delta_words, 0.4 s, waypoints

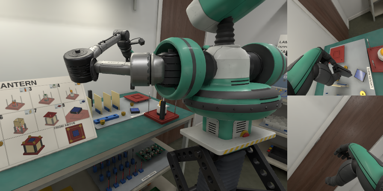R 420 84 1233, -26 77 59, -31 -64 70, 71, tips 15 4 125, 21 90 125, 4 90 125, -12 90 122, -27 91 109. L -57 160 940, 0 100 1, -38 1 -92, 7, tips 15 -31 124, 16 -59 125, 6 -45 62, -10 -42 56, -22 -42 51. Base. Camera 416, 1 30 95, 100 -4 0

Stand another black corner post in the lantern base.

R right 0t500501500i500500500m500500500r500499500l500502500 L right 101 up 6 near 44 tipnear 1 cw 27 close 7t503473489i505526488m500500500r500501501l500500500
